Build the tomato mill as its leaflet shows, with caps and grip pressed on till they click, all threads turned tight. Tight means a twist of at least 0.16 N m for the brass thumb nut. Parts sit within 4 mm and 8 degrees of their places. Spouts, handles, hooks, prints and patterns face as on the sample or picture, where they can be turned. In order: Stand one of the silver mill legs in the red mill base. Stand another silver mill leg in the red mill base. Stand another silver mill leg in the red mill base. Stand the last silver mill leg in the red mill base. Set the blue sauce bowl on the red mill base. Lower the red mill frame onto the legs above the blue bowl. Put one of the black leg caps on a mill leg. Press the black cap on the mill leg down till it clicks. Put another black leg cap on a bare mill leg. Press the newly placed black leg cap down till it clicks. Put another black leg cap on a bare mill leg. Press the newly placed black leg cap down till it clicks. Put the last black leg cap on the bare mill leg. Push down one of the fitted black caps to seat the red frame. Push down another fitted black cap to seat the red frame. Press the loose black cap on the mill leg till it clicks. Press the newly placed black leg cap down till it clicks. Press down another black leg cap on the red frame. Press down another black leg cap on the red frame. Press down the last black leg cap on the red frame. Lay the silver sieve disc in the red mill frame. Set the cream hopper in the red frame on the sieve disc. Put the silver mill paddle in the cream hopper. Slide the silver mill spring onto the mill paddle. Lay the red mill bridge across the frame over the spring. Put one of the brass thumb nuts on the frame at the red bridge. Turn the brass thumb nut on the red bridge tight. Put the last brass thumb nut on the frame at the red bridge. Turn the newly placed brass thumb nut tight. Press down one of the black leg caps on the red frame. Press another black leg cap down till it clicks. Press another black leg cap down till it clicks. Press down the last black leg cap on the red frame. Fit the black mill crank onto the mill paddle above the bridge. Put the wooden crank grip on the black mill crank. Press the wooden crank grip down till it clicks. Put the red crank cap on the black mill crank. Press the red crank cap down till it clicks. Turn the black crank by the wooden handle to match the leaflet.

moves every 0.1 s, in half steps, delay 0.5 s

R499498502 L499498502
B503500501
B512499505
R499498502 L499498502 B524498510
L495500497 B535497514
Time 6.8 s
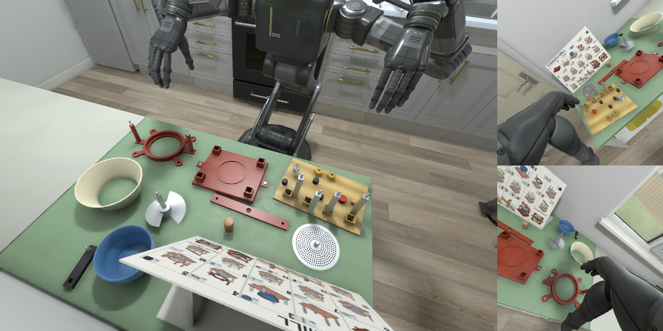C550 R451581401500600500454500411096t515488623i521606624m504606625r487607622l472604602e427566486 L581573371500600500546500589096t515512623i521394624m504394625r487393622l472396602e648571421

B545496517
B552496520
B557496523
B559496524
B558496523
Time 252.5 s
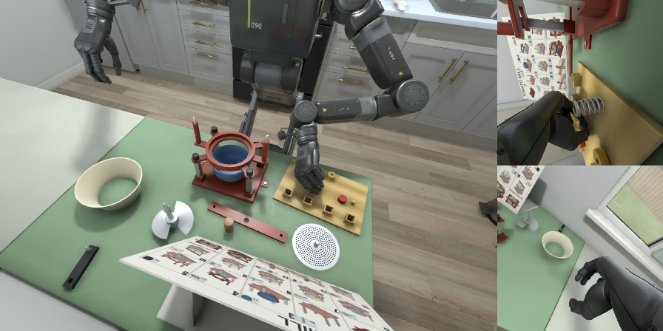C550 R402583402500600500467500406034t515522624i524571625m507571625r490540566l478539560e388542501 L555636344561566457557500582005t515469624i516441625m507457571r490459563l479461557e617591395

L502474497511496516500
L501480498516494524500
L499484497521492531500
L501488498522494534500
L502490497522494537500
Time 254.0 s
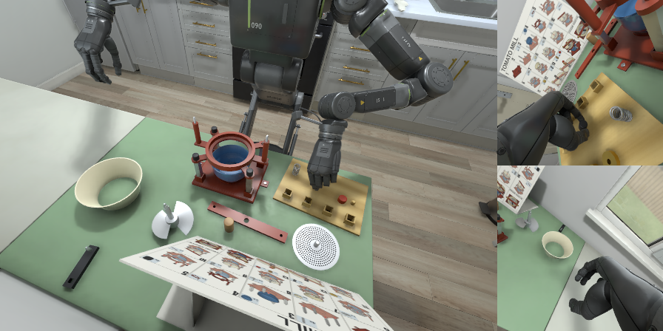C550 R402583402500600500467500406034t515522624i524571625m507571625r490540566l478539560e388542501 L554631344521597488548500588005t515469624i516441625m507457569r490459561l479460555e630581399

L503502499517494538500
L503504499517494538500
L503502499517492538500
L503504499516492540500
L503504499514492539500
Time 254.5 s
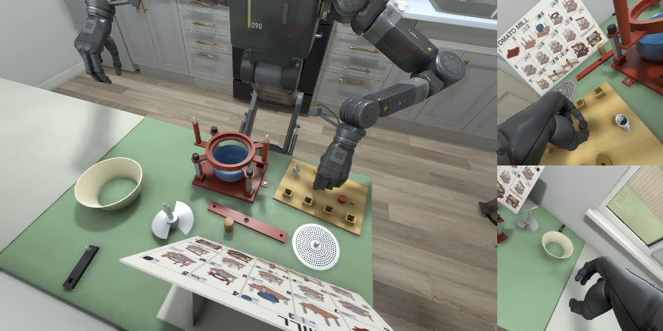C550 R402583402500600500467500406034t515522624i524571625m507571625r490540566l478539560e388542501 L553631344491600504543500590005t515469624i516441625m507457569r490459561l479460555e637575403

L503506499515494537500
L502508501513494533500
L500510500510494527500
L500510500506496517500
L500506500504498509500
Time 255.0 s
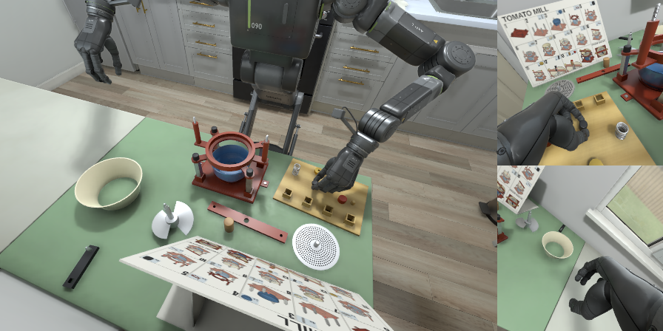C550 R402583402500600500467500406034t515522624i524571625m507571625r490540566l478539560e388542501 L552632345459590516537500593005t515469624i516441625m507457569r490459561l479460555e641570407

hold
hold
hold
hold
hold
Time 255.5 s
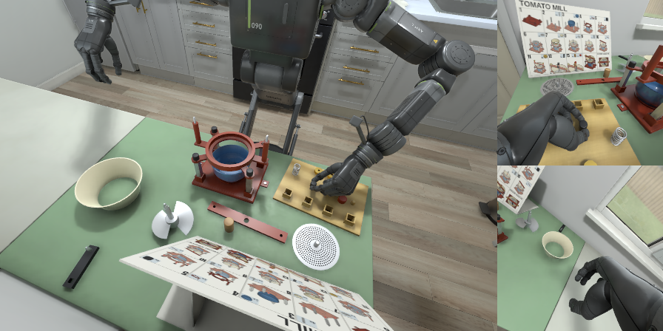C550 R402583402500600500467500406034t515522624i524571625m507571625r490540566l478539560e388542501 L552633345438576521533500595005t515469624i516441625m507457569r490459561l479460555e642571409

L497498501
hold
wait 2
L500504500
L500508500
L500510500500502500500
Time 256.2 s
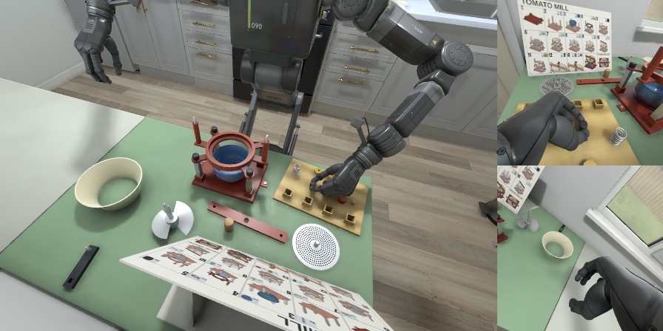C550 R402583402500600500467500406034t515522624i524571625m507571625r490540566l478539560e388542501 L552634345437575521532500595005t515469624i516441625m507457569r490459561l479460555e642571409

L500508500
L499506497
hold
L501500498
hold
hold
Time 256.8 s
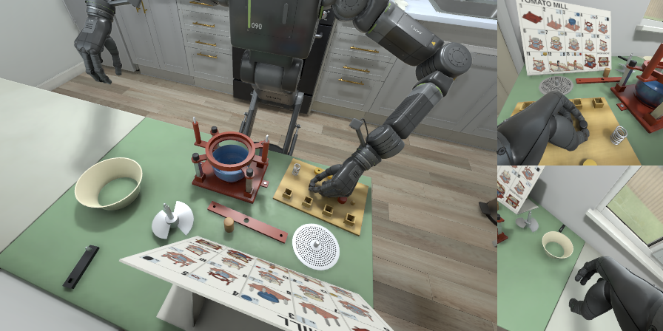C550 R402583402500600500467500406034t515522624i524571625m507571625r490540566l478539560e388542501 L552635345437574522533500594005t515469624i516441625m507457569r490459561l479460555e642572409

hold
hold
hold
L501500498
hold
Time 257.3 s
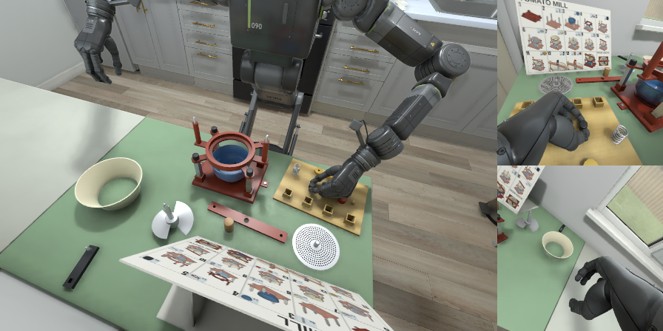C550 R402583402500600500467500406034t515522624i524571625m507571625r490540566l478539560e388542501 L552636345437575522533500594006t516470624i516441625m507457569r490459561l479460555e641573409

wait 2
Lt500497500i500502500
Lt499500500i500501500
Lt500501500i500499500
Lt500502500i500498500
Lt500503500i500497500
Lt500504500i500497500
Lt499508500i499490500m500500502r500500502l500500502
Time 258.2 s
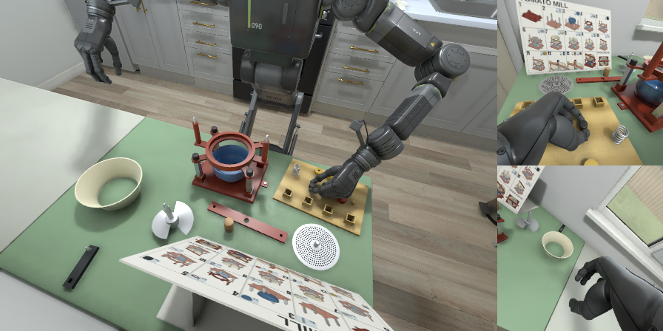C550 R402583402500600500467500406034t515522624i524571625m507571625r490540566l478539560e388542501 L552636345437575522533500594006t516470624i516441626m507457569r490459561l479460555e641573409

Lt499509500i499489499r500501503
Lt499508500
Lt499506500m500500502r500501503l500500502
Li500501500
Lt498503500m499500504r500500502
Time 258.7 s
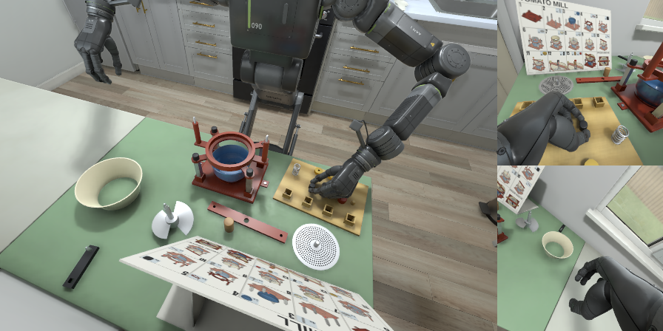C550 R402583402500600500467500406034t515522624i524571625m507571625r490540566l478539560e388542501 L552636345437575522533500594009t516472624i516439626m507457569r490459561l479460555e641573409

L500496500t498502501l500501501
L500486500t498501501
L500474500
L500464500t500496500l501500501
L500462500t501494500l501500501
L500468500
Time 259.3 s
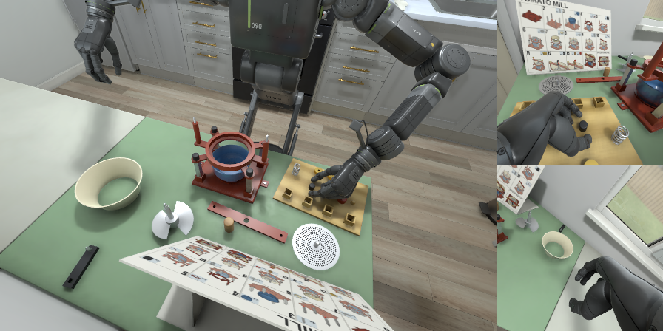C550 R402583402500600500467500406034t515522624i524571625m507571625r490540566l478539560e388542501 L552636345437575522533500594022t516480624i515429625m507457572r490460565l478460558e641573409

L498478499
L500488500
hold
L500498500
hold
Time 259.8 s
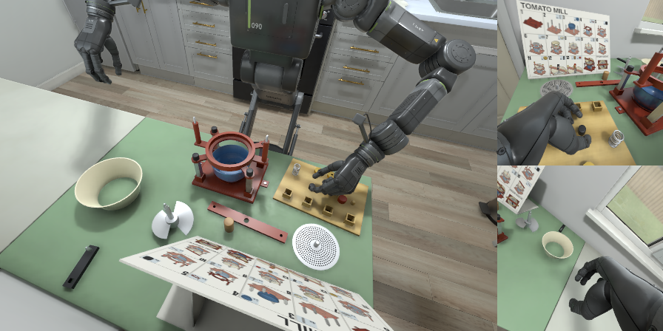C550 R402583402500600500467500406034t515522624i524571625m507571625r490540566l478539560e388542501 L552630345437575522533500594021t514479625i515430625m506457574r490460566l479461559e643569409

hold
Lt500504500i500496502m500500504
Lt500515502i500484503m499496521
Lt500527500i504476501m499474542
Lt500531498i506473498m499451545
Lt500523497i505480497m501442530
Li505488497m501462509
Lm501479501
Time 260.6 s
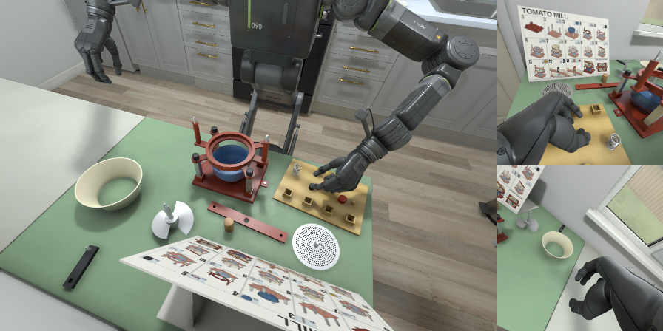C550 R402583402500600500467500406034t515522624i524571625m507571625r490540566l478539560e388542501 L552627345437575522533500594018t515476625i515429625m506457575r490460566l479461559e643568409

hold
hold
hold
L500498500499498497500t500491501i501503500m500505499
L500498500498496492500t500485501i501509500m500511499
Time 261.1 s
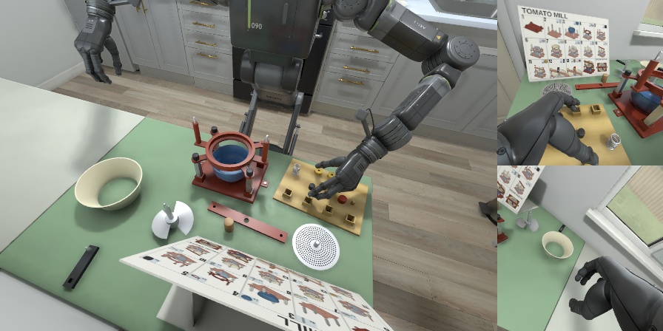C550 R402583402500600500467500406034t515522624i524571625m507571625r490540566l478539560e388542501 L552627345437575522533500594096t515510623i521397625m506401626r490460566l479461559e643568409

L497496501496494484500t500485501i501509500m500511500
L495496504494492475500t500487500m500513500
L495494504491490472500t500487500i500506499m500513500
L495494501489488468500t500486500i500509499m500512500e493506491
L496494500490486466500t500486500i500510499m501512500
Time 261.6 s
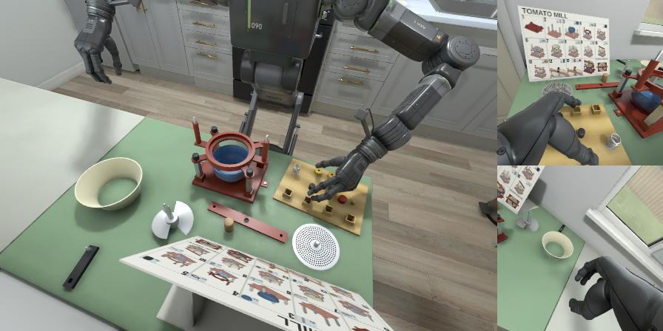C550 R402583402500600500467500406034t515522624i524571625m507571625r490540566l478539560e388542501 L552627345438575521532500595094t515507624i523401626m506396625r490460566l479461560e643568409

L496494500491486464500t500489500i500511500m501512500
L496494500493486465500t500491500i500512500m500512500
L495496501493488465500t500499500i500512500m500510500
L495498501494488464500t500498500i500505500m500505500
L495500501496486465500t500498500i500505500m500503500
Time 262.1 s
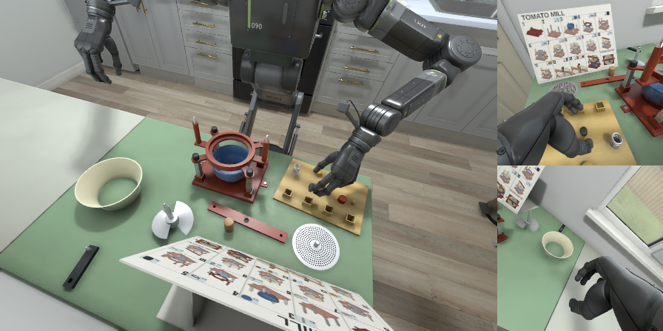C550 R402583402500600500467500406034t515522624i524571625m507571625r490540566l478539560e388542501 L551627346454588512525500597055t515485624i524414625m506416625r490460566l479461560e643567408

L495504501496486467500i499500500
L495508501497490470500t501493499i499503500m500504499r500500497l500500498
L497512501497494477500t500499500i500501500m500501500r499500500l500501500
L498514499499496486500t500501500r500500501
L500512500i501501500l500500501
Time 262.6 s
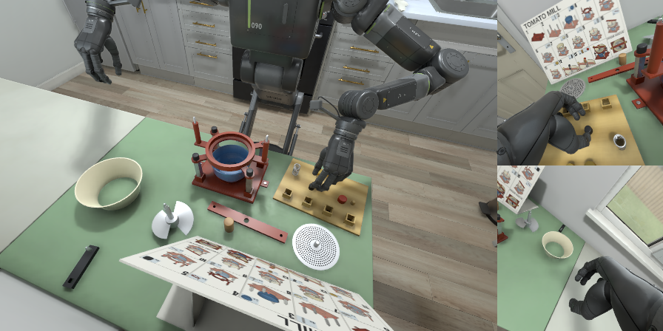C550 R402583402500600500467500406034t515522624i524571625m507571625r490540566l478539560e388542501 L551626345481598503514500599032t515477624i524429625m506430625r490460566l479461560e637574403

hold
hold
L502500501
hold
hold
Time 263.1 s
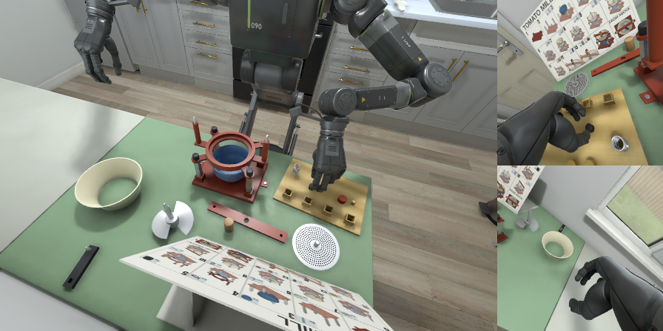C550 R402583402500600500467500406034t515522624i524571625m507571625r490540566l478539560e388542501 L551629345500600500507500600027t515474624i524431625m506432625r490460566l479461559e628582398

L502512501
L502524501
L502532501
L500528500
L500518500
L500508500
hold
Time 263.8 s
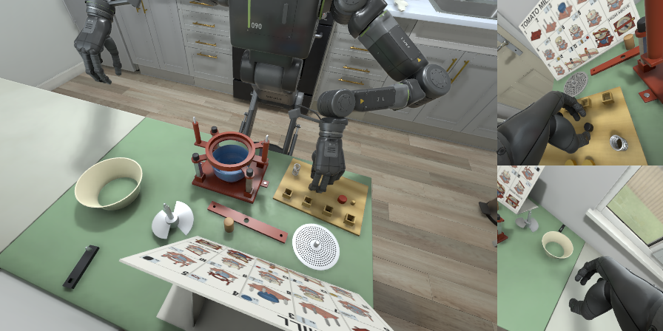C550 R402583402500600500467500406034t515522624i524571625m507571625r490540566l478539560e388542501 L551631346500600500507500600028t515475624i524432625m506432625r490460566l479461559e628582398

hold
Lt500495500i500505500m500505500
hold
Lm500505500
Lt501494500i500505500m500505500
Lt500494500i500505500m500505500
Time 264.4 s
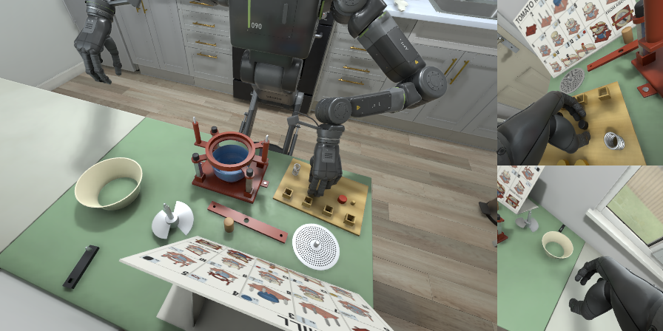C550 R402583402500600500467500406034t515522624i524571625m507571625r490540566l478539560e388542501 L551635346500600500507500600028t515475624i524432625m506432625r490460566l479461559e627584399

Li500505500m500505500
Lt500492499i499505500m500505500
Lt501492499i500505500m500505500
Lt501496499i500505500m500505500
Lt501493498i499502499m500502499r500500499
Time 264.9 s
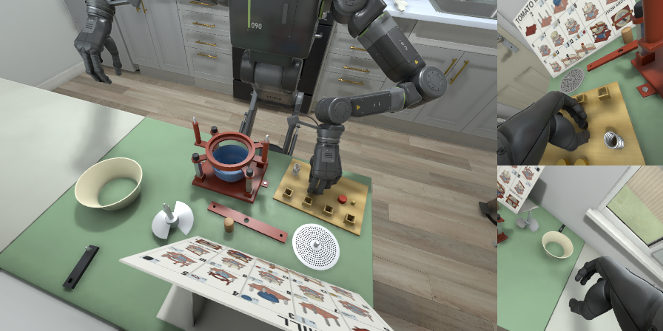C550 R402583402500600500467500406034t515522624i524571625m507571625r490540566l478539560e388542501 L551635346500600500507500600019t515472625i524438625m506439625r490460566l479461559e627584399

Lt501488496i499503498m500503497r500500498l500500498
Lt501483495i498504498m499504497r500500497
Li499505498r500500497l501500497
Lt501486497r500500497
Lt501487497i499507498r500500497l501499498
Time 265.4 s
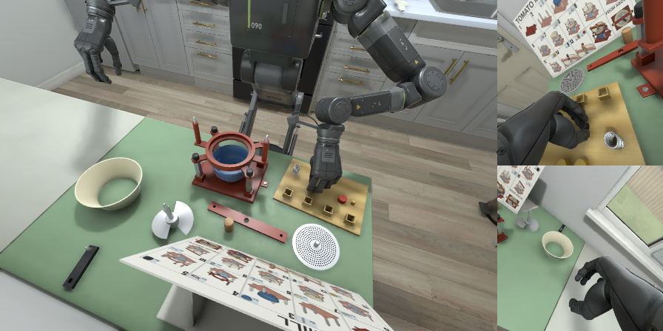C550 R402583402500600500467500406034t515522624i524571625m507571625r490540566l478539560e388542501 L551635346500600500507500600011t515470625i525444626m507444626r490460566l479461559e627584399

Lr500500497l500500498
hold
L501498498t501488496i498507497r500500497l500500498
L500486500
L499470502r499499497l500499498
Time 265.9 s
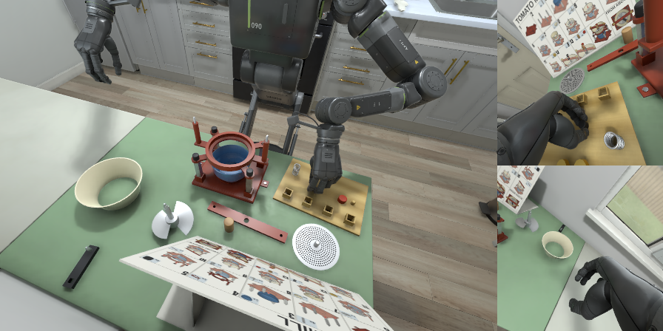C550 R402583402500600500467500406034t515522624i524571625m507571625r490540566l478539560e388542501 L551635346500600500507500600009t515467625i524442626m506444625r491460562l479461556e627584399

L493448508
L486432520
L472422535r500499499l500499499
L459418548e468498467
L453416556
L452416557r500499499l500499499
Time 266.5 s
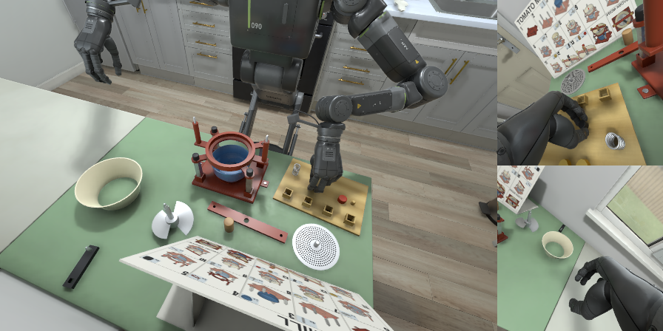C550 R402583402500600500467500406034t515522624i524571625m507571625r490540566l478539560e388542501 L551633346500600500507500600009t515467625i524443625m506444625r490460558l479460553e628584398

L447424557
L436432555e411502439
L419458542e400480430
L402482523e393466429
L398498511e394462439
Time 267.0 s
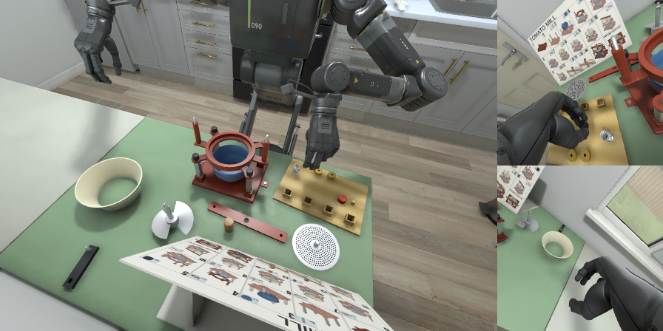C550 R402583402500600500467500406034t515522624i524571625m507571625r490540566l478539560e388542501 L544615355500600500507500600009t515467624i524443625m506444625r490459557l478459552e623582392

L408506505e407464453
L438514502e443468470
L467522501e474474485
L493518500e496486495
Le501494498
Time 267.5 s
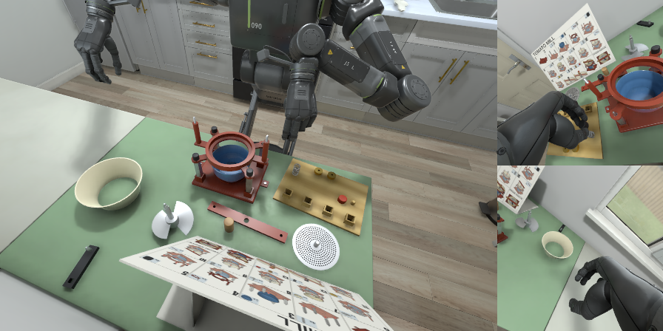C550 R402583402500600500467500406034t515522624i524571625m507571625r490540566l478539560e388542501 L526602366500600499507501600009t515467624i524443625m506444625r490458556l478458551e602581378

hold
Lt500488497r500499500
L500498500
L502502501
L503510502498500503500
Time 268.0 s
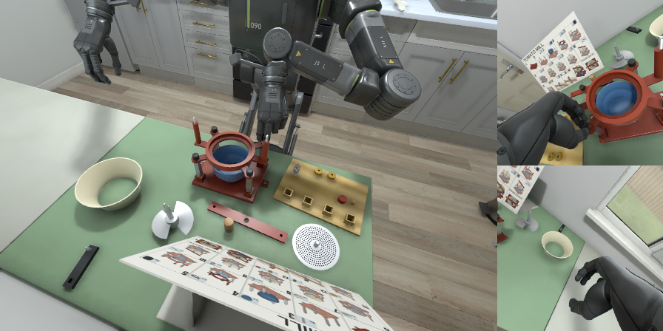C550 R402583402500600500467500406034t515522624i524571625m507571625r490540566l478539560e388542501 L512606366500600500507500600009t515467624i524443625m506444625r490458556l478458551e589574371

L505518503
L503520502
L502514501
hold
L502502501
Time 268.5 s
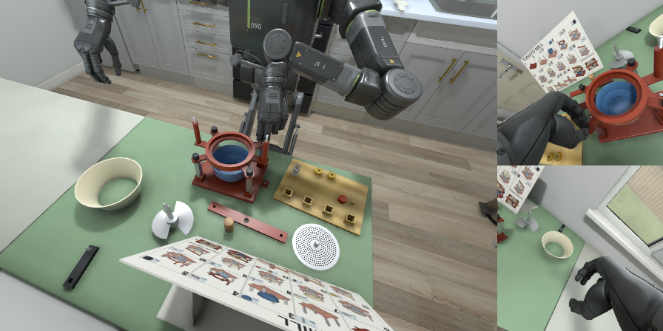C550 R402583402500600500467500406034t515522624i524571625m507571625r490540566l478539560e388542501 L512606366500600500507500600009t514468625i524443625m506444625r490457556l478458551e589574371

hold
hold
L503498499
hold
hold
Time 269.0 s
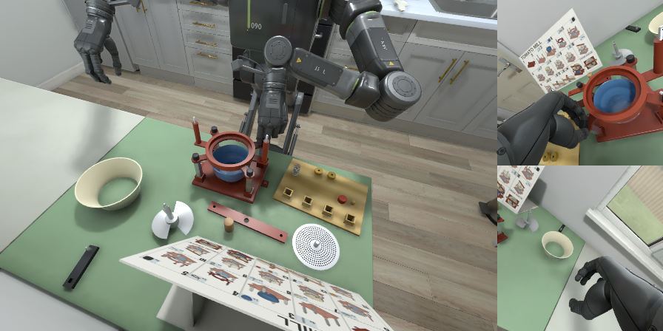C550 R402583402500600500467500406034t515522624i524571625m507571625r490540566l478539560e388542501 L512610367499600499507501600009t514467625i524443625m506444625r490457556l478458551e590576372

L503496499
hold
hold
hold
Lt500491498i499505499
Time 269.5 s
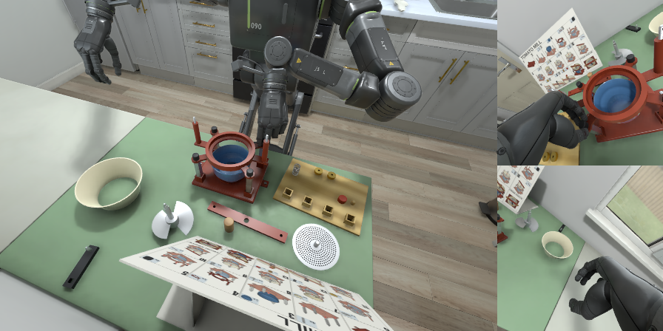C550 R402583402500600500467500406034t515522624i524571625m507571625r490540566l478539560e388542501 L513610367499600499507501600009t514467625i524443625m506444625r490457556l478458551e591576372

Lt500497499i500502499m500502499
Lt500501500i500499500m500499500
Lt500501500m500498500
Lt500501500i500498500m500498500
Lt500502500i500497500m500498500
Lt500503500i500497500m500497500
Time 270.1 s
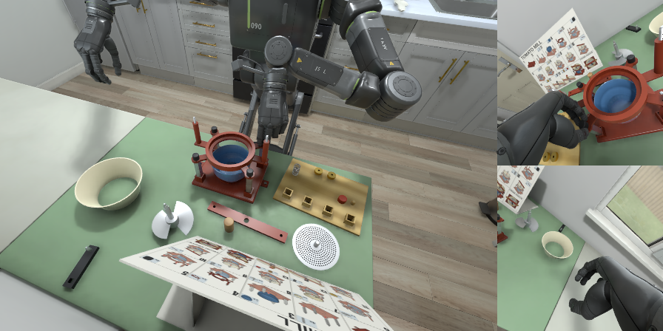C550 R402583402500600500467500406034t515522624i524571625m507571625r490540566l478539560e388542501 L513609367499600499507501600009t514468625i524443625m506444625r490457556l478458551e591576372

Lt500502500m500498500
Lt501499500m500497500r500502504l501502502
Lr500501504l500501503
Lr500502507l500501504
L502490501t501498500l500501503e499488495
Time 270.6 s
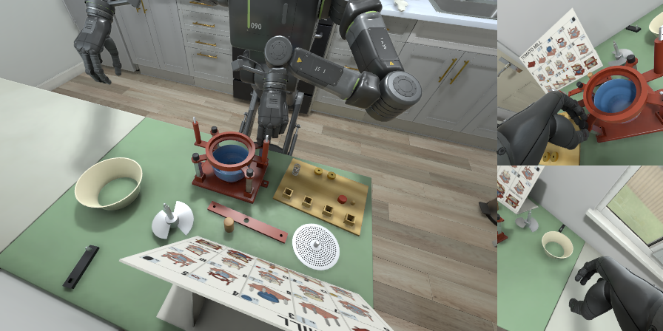C550 R402583402500600500467500406034t515522624i524571625m507571625r490540566l478539560e388542501 L513609367499600499507501600014t514470625i524440625m506441625r490457556l478458551e591576372

L502480501r500500504l501503504e496478491
L503474499r500500502l501502503e497470489
L503476499r500500502l501500504e497472489
L503484499m501500500l500500502e498482492
Lr500500502e498492496
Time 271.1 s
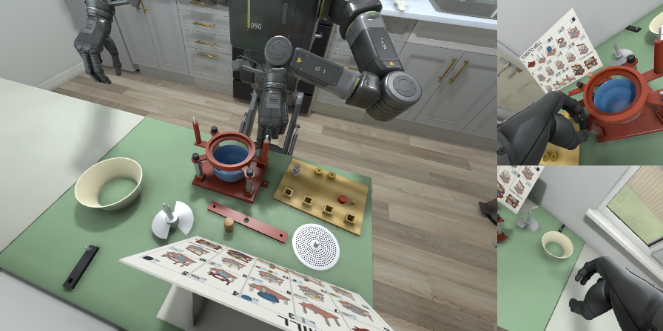C550 R402583402500600500467500406034t515522624i524571625m507571625r490540566l478539560e388542501 L513609367499600499507501600017t514470625i524438625m506437625r490459560l478459554e591576372

Ll500500501
hold
hold
hold
L501502503497500501500t500495500i500503500m500503500
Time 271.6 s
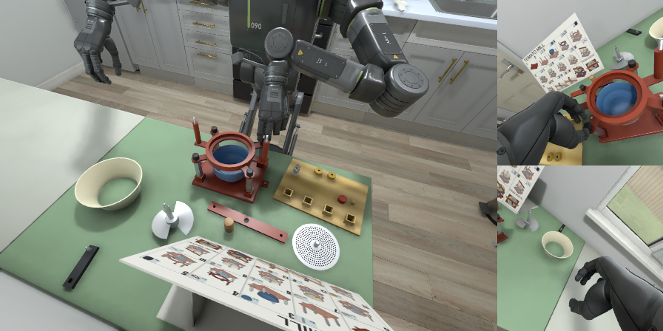C550 R402584402500600500467500406034t515522624i524571625m507571625r490540566l478539560e388542501 L513605367498600499507501600016t515469625i524438625m506437625r490459565l479461559e590570370

L501504503496500500500t500493500i500505500m500505500e495490497
L501506505494500499500i500505500m500505500e492484493
L501504503494500499500t500493499i500506500m500506500e492482493
Lt500494500i500506500m500506500e493492496
Lt500495500i500506500m500506500
Lt500497499i499502499m499502499
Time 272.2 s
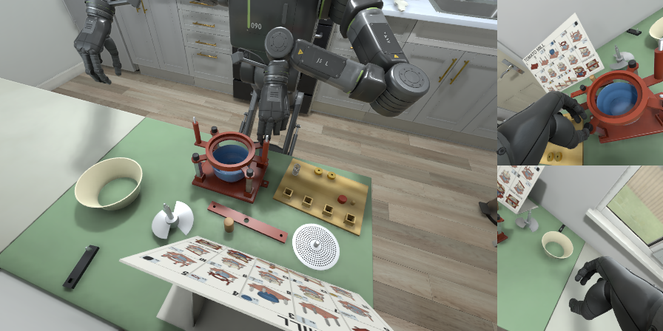C550 R402583402500600500467500406034t515522624i524571625m507571625r490540566l478539560e388542501 L513605367499600499507502600015t515468625i524439625m507438625r490459566l479461560e590570370

Lt500493497i499504498m499503498r500500498l500500499
Lt501488496i498505498m499505497r500500497l501500497
L503500502t501487496i498507498m500506498
L503506502t501496499i499503500m500502500r500500497l501499497
L503510499r500500497l500500497
